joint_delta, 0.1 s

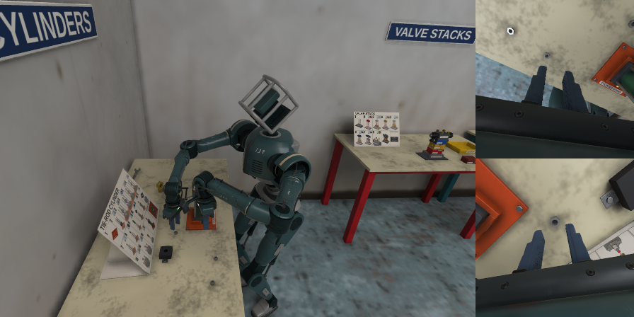R joints 81 9 -94 69 -96 82 -70, 518 -10 57, 0 0 -100, 77 64 0, 33. L joints 92 46 -83 105 94 -98 -128, 447 195 207, -1 0 -100, -12 -99 0, 25. Torso joints 388. Base. Camera 746 962 967, -43 -76 -48, -88 47 5

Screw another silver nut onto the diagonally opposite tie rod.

R485492493487489483507500 L463561491494466530479500 B500500500
